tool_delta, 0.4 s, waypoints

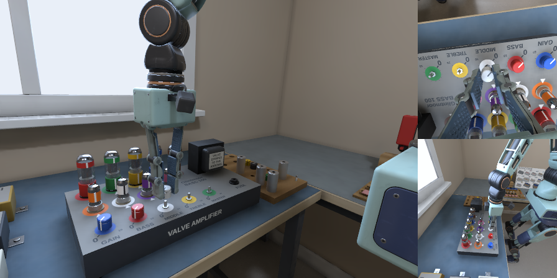R -75 191 384, 0 100 -1, -69 -1 -73, 21. Base. Camera 297, 1 24 97, 100 -5 0

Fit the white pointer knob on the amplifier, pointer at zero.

R500501506500500500489 B500500500
